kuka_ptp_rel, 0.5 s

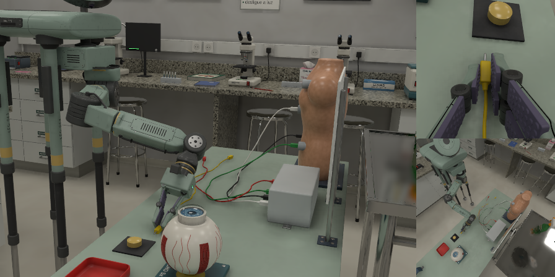R joints 73 92 -105 86 -132 94 102, 692 -480 776, -9 -75 -65, -99 -1 15, 12. Torso joints 602. Base. Camera 1152 -1490 1294, -31 92 -25, 95 32 3

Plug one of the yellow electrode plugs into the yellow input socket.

PTP_REL {A1 1.84, A2 4.68, A3 3.89, A4 7.06, A5 2.58, A6 1.19, A7 -2.94}
GRIP(0.1)
